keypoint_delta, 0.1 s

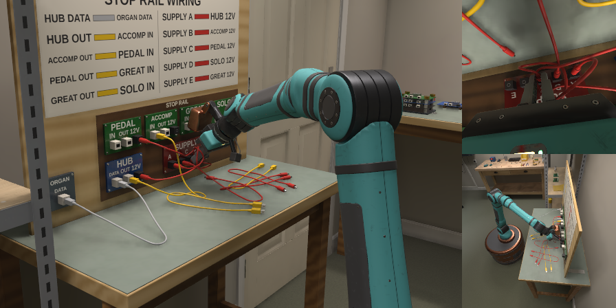R -93 434 1510, -57 70 43, -60 0 -80, 11. Base. Camera 1374, 0 27 96, 100 -1 0

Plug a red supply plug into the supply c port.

R500500499509500512491500487 B500500500
